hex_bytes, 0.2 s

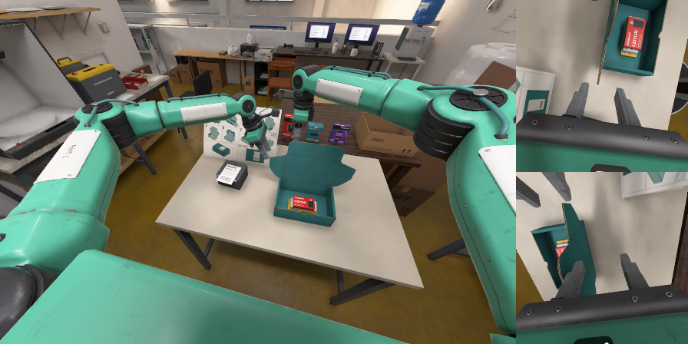R 152 401 577, -1 100 0, 20 0 98, 56. L 36 454 537, 41 91 -9, -20 -1 -98, 40. Base. Camera 679, 0 73 69, 100 0 0

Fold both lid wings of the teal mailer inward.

8017A87F380180080E7DE8007F48D4800800800A24800800800
